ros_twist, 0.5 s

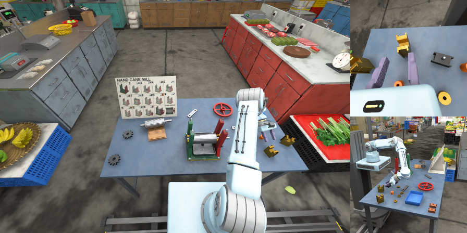R 427 -368 87, -83 -23 -50, -27 96 0, 44. Base. Head 0 49. Camera 18 185 778, 65 0 -76, 0 -100 0

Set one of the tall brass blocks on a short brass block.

twist: {linear: {x: -0.056, y: -0.014, z: -0.064}, angular: {x: 0.00, y: 0.00, z: 0.01}}
gripper: {position: 0.044}
cmd_vel: {linear: {x: 0.000, y: 0.000}, angular: {z: 0.000}}
head: {pan: 0.00, tilt: 0.00}
